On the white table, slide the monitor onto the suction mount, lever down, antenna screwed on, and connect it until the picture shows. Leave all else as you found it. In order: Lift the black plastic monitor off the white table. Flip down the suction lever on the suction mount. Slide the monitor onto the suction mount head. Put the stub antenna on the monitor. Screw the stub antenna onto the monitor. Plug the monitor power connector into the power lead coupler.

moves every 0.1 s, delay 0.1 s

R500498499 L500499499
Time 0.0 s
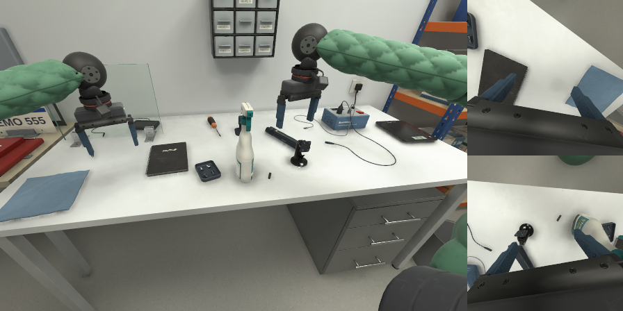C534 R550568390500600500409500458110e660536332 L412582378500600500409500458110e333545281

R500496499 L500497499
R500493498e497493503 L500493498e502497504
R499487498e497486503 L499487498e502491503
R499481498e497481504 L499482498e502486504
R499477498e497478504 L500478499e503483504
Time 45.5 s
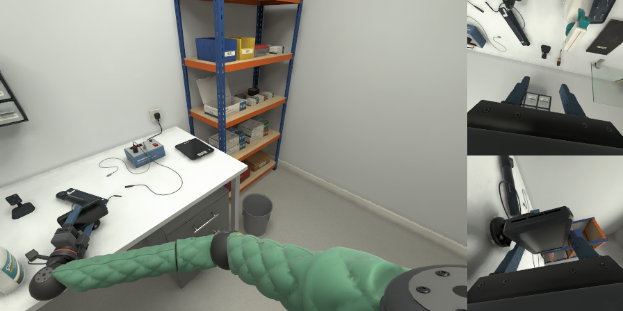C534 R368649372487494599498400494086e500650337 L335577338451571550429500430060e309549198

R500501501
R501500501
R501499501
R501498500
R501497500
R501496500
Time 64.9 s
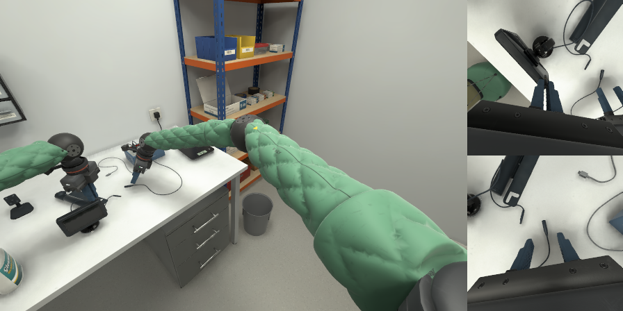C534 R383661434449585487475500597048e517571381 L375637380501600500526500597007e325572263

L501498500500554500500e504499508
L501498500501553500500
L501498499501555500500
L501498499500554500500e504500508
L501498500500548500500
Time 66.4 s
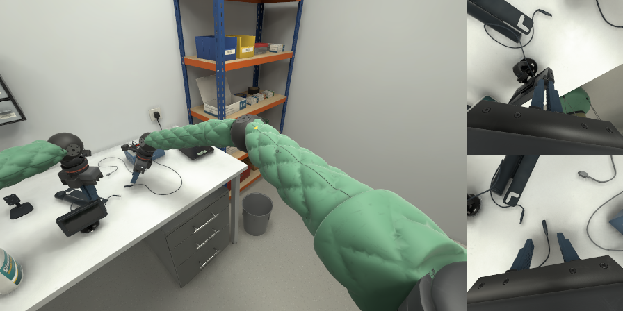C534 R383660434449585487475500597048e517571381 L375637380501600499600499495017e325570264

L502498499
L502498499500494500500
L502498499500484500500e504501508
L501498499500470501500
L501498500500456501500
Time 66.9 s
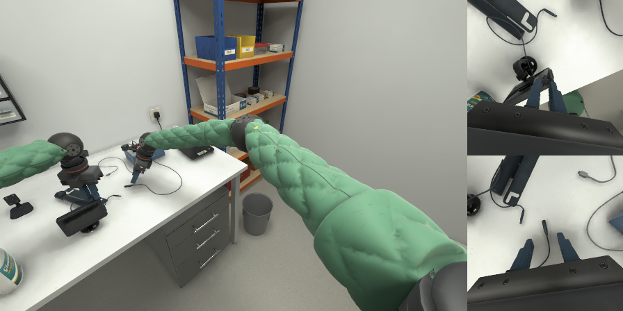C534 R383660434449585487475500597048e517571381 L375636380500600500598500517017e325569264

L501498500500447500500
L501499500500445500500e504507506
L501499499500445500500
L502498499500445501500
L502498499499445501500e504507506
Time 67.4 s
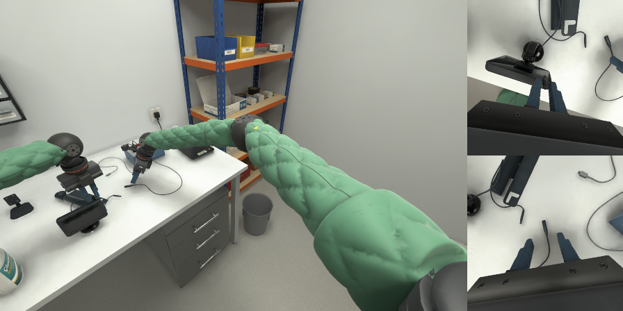C534 R383660434449585487475500597048e517571381 L375637380501600500541500591017e325572263

L502498500500444500500
L501498500500444500500
L501499499500444500500e504507506
L501498499499444500500
L501498499499445501500
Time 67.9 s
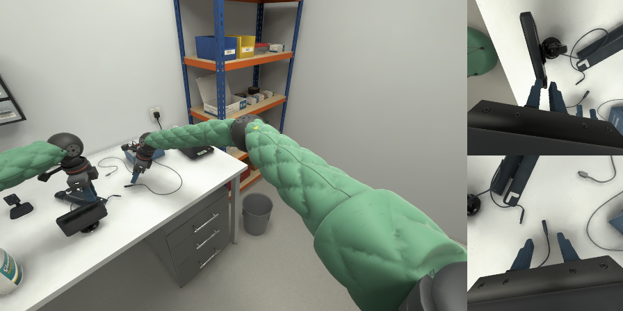C534 R383660434449585487475500597048e517571381 L375637380501600500445500583017e325574263

L502499499500445501500e505508508
L502498500500445501500
L501497500500444500500
L501498500500444500500e504508505
L501499499500445500500
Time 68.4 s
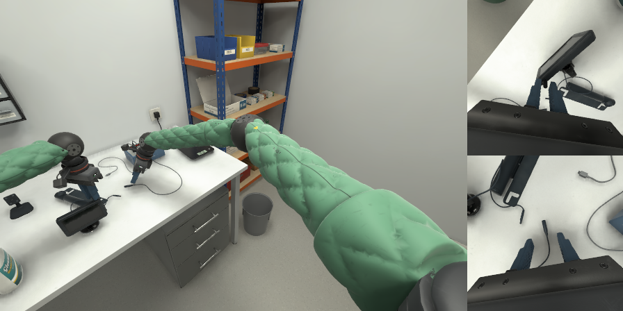C534 R383660434449585487475500597048e517571381 L375636380500600500400500508017e325576263

L501498499500446500500
L501499499500445500500e505509507
L501498500500444501500
L502498500500444501500e505506508
L502499499500445500500
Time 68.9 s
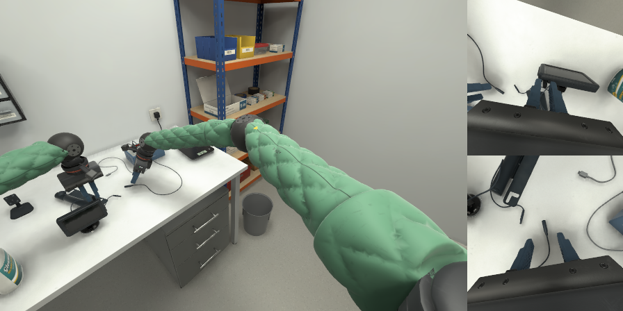C534 R383660434449585487475500597048e517571381 L375637380500600499447499416017e326579263

L501498499500450500500
L501498499500461500500e504507505
L501498499500474500500
hold
hold
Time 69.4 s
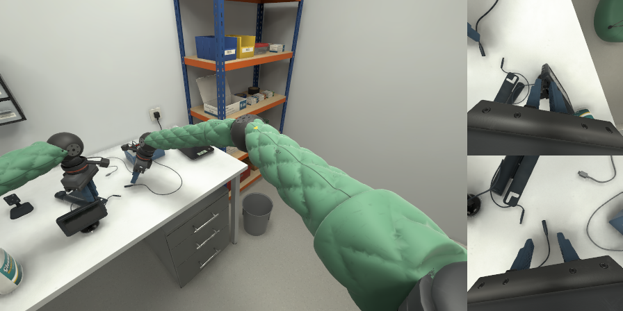C534 R383660434449585487475500597048e517571381 L375637380501600499504499400017e326581263

hold
L501498500500500500483
hold
hold
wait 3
L502498499500511501500
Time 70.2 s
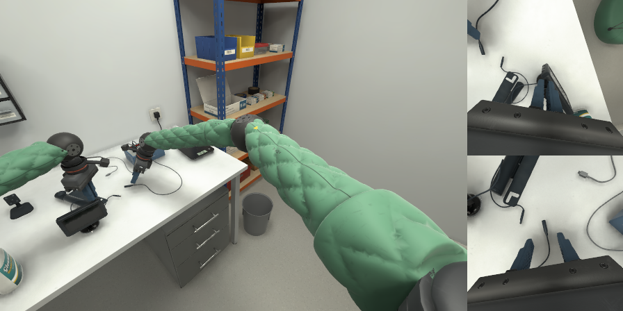C534 R383660434449585487475500597048e517571381 L375637380501600499504499400007e326581263

L502498499500524500500
L502498500500538500500
L501498500500549500500e503497507
L501498499500555500500
L501498499500555500500
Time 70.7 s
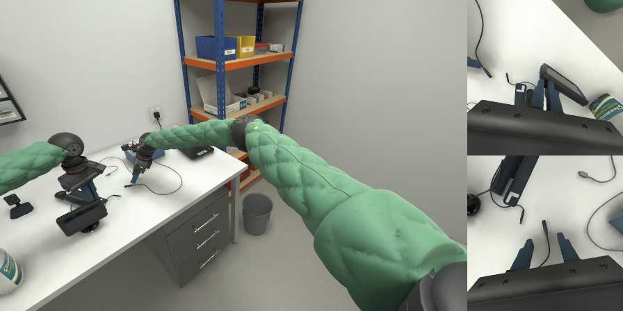C534 R383660434449585487475500597048e517571381 L375637380500600499446500416007e326579263

L501498499500556500500e503497507
L501498499500555500500
L501498499500554500500
L501498499500555500500e504499508
L501498499500556500500
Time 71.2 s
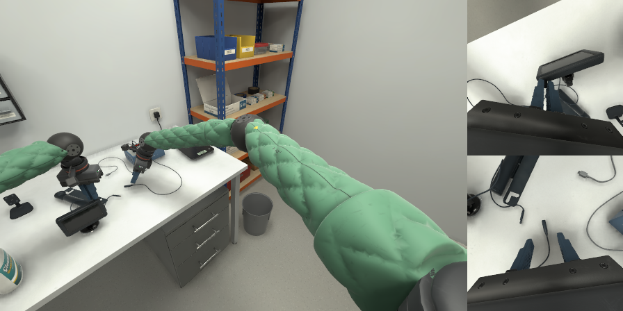C534 R383660434449585487475500597048e517571381 L375637380500600500400500499007e325576263

L501498499500556500500e504497509
L501499499500556500500
L501498499500555500500
L501498499500555500500e504499508
L500498499500555500500
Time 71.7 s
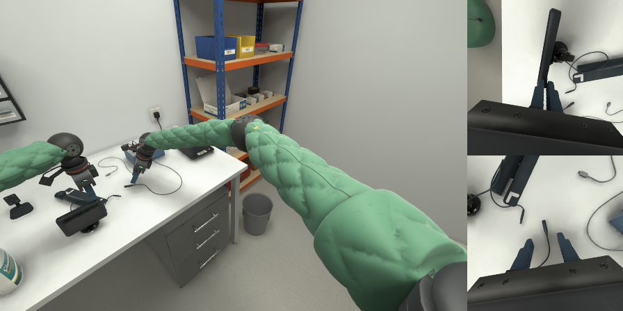C534 R383660434449585487475500597048e516571381 L375637380501600500446501584007e325574263

L500499499500556501500e504496509
L500499499501556501500
L500499500501556500500
L500499500500556500500
L501499500500555501500e504499508
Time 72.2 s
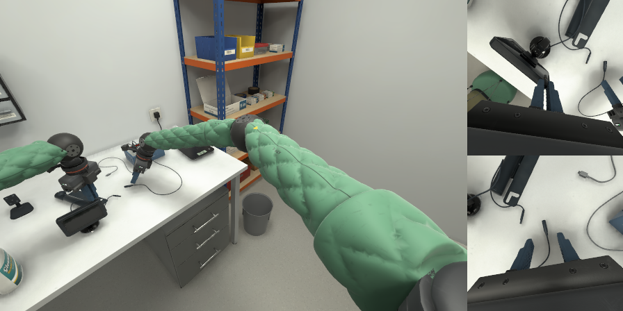C534 R383660434449585487475500597048e516571381 L375637380501600500541500591007e325572263

L501499500501556501500
L501498500501556500500
L501498500500553500500e504499508
L501498500500544500500
L501498500500532500500
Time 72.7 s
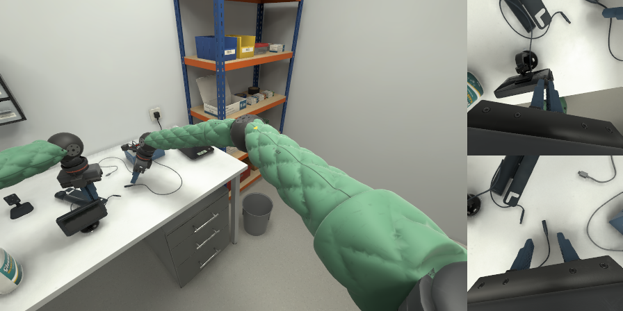C534 R383660434449585487475500597048e517571381 L375637380501600499599500517007e325570264

L501498499500518500500
hold
hold
hold
L501498500500500500510
hold
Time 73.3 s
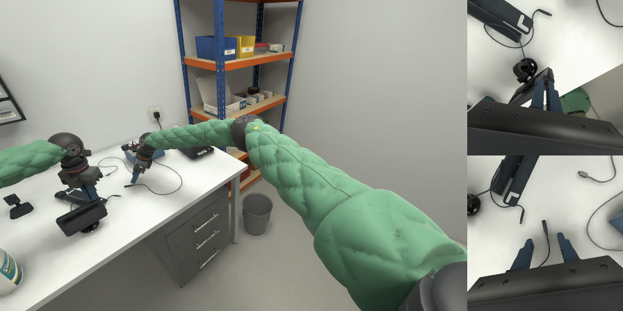C534 R383660434449585487475500597048e517571381 L375637380501600499600499495007e325570264

hold
hold
L502499499
hold
L502498499500494501500
L501498499500483501500
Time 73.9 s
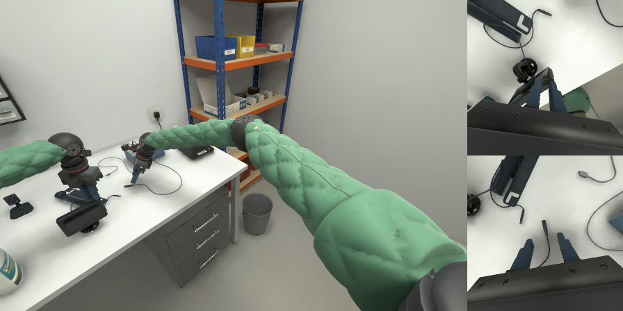C534 R383660434449585487475500597048e517571381 L375637380501600499600499495017e325570264

L501498500500469500500e504504507
L501499500500457500500
L502498500500449501500
L502499499500445501500e504507506
L501498499500443500500
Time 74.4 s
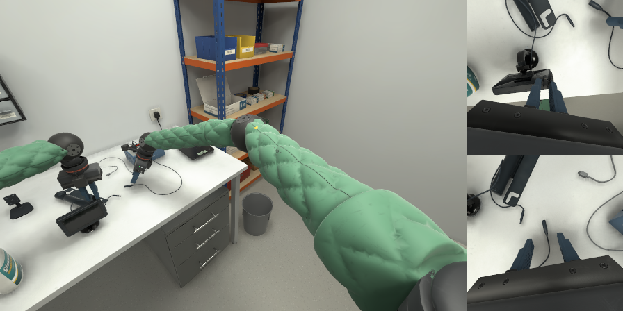C534 R383660434449585487475500597048e517571381 L375637380500600499579500561017e325571264

L501498499500445500500
L501498499500445501500e504508506
L501498500500445501500
L501498500500444500500e504505507
L502499500500444500500
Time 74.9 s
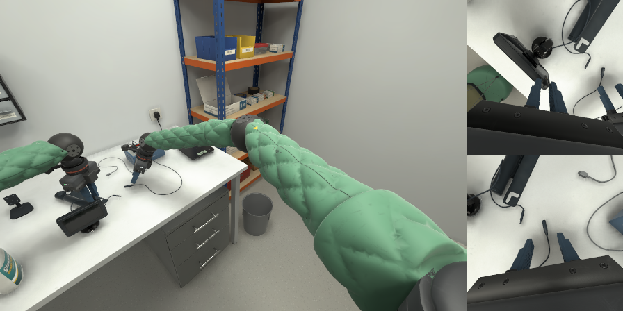C534 R383660434449585487475500597048e517571381 L375637380500600500492500600017e325573263

L501498499500444500500
L502498499499444500500e505509507
L501498499499444500500
L502498500500445501500e505506508
L501499499500445501500
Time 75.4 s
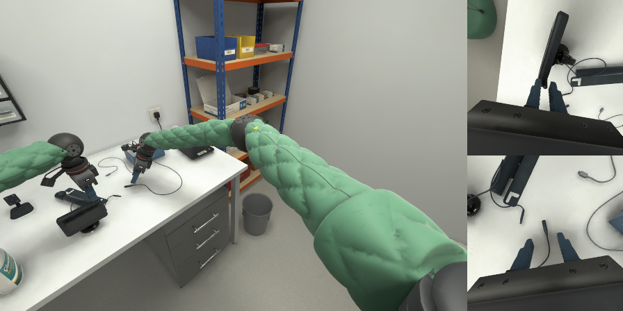C534 R383660434449585487475500597048e517571381 L375637380500600500412501547017e325575263

L501498500500445500500
L501498500500444500500e504509505
L501499499500445500500
L501498499500444501500e504506506
L502498499499444500500
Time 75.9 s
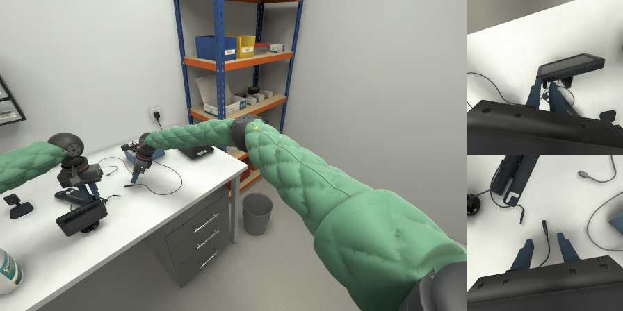C534 R383660434449585487475500597048e517571381 L375637380500600500413500451017e326578263

L502497500500445500500
L501499499500445500500e505508507
L501499499500450501500
L501498499500461501500
L502498499500475500500
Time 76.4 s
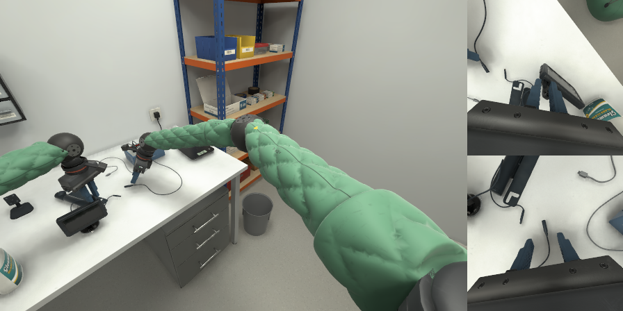C534 R383660434449585487475500597048e517571381 L375637380500600499488499401017e326580263

hold
L501498500500497500500
hold
L501498500500500500483
hold
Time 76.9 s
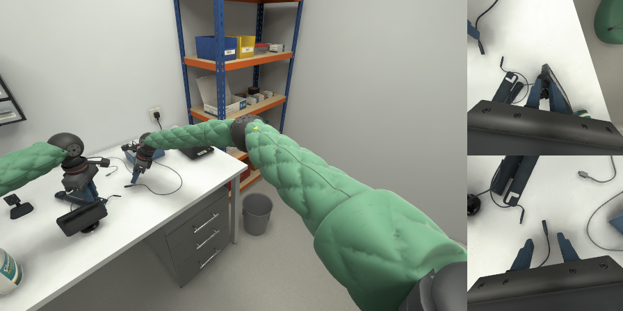C534 R383660434449585487475500597048e517571381 L375637380500600499504499400017e326581263

hold
hold
hold
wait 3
L502498499500511500500
L502498499500524500500e503499506
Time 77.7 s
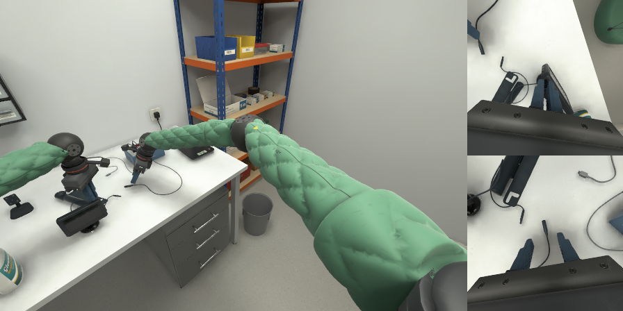C534 R383660434449585487475500597048e517571381 L375637380500600499503499400007e326581263

L501498499500539500500
L501498499500549500500
L501499499500554500500e503497507
L501499499500555500500
L501498499500555500500
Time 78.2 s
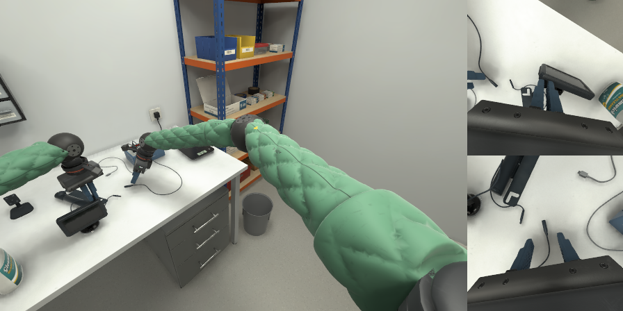C534 R383660434449585487475500597048e517571381 L375637380500600499431500428007e326578263

L501499499500555500500e503498507
L501499499500556500500
L501498499500556500500
L501498499500555500500e503498506
L501499499500556500500
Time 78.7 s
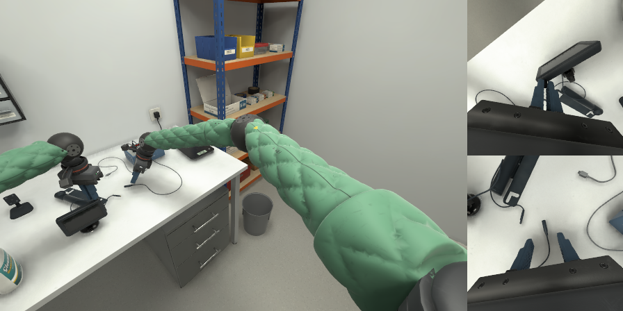C534 R383660434449585487475500597048e517571381 L375637380500600500402500519007e325575263

L501499499500555500500
L501499499500556500500e504500508
L501498499500555500500
L501498499500556500500e504497509
L501499499500555501500
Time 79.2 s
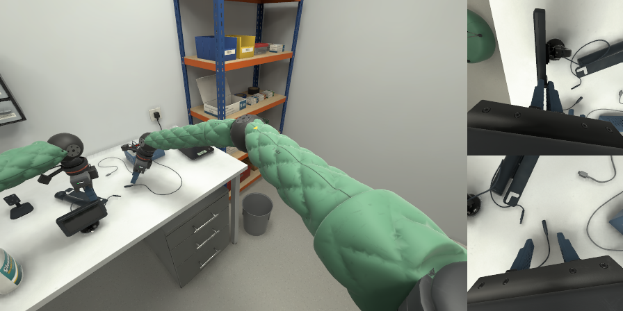C534 R383660434449585487475500597048e516571381 L375637380501600500455500589007e325574263

L501499500500554501500
L500498500500554500500e504500508
L500498500500556500500
L500499499501556500500
L501499499501555500500e504500508
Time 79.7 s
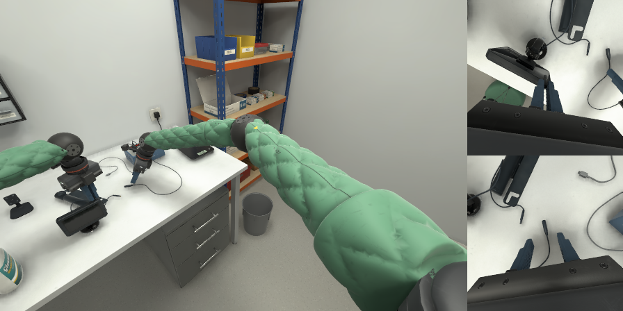C534 R383660434449585487475500597048e516571381 L375637380501600499558500581007e325571263

L501499500501556500500
L501499500500554500500
L501498500500544500500e504502507
L501498499500533500500
L501498499500518500500
